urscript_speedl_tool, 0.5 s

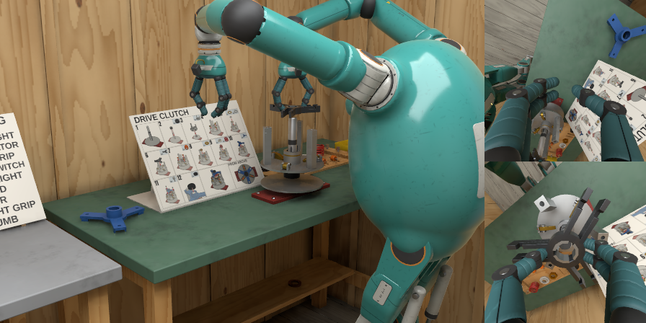R 153 326 1842, 2 100 0, -98 2 -21, 49, tips 0 -34 145, 12 32 146, -12 32 146. L -86 290 1576, 0 100 1, -88 -1 47, 19, tips 0 19 145, 12 -17 147, -12 -17 147. Base. Camera 604, 0 26 96, 100 1 0

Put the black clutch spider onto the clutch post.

speedl(in_tool([-0.002, -0.001, 0.082, -0.04, 0.01, 0.02]), a=5) # right
rq_move(186) # right
set_thumb([0.000, 0.000, 0.000]) # right
set_index([0.000, 0.000, 0.000]) # right
set_middle([0.000, 0.000, 0.000]) # right
speedl(in_tool([0.000, 0.000, 0.000, 0.00, 0.00, 0.00]), a=5) # left
rq_move(217) # left
set_thumb([0.000, 0.000, 0.000]) # left
set_index([0.000, 0.000, 0.000]) # left
set_middle([0.000, 0.000, 0.000]) # left
set_base([0.000, 0.000, 0.000])
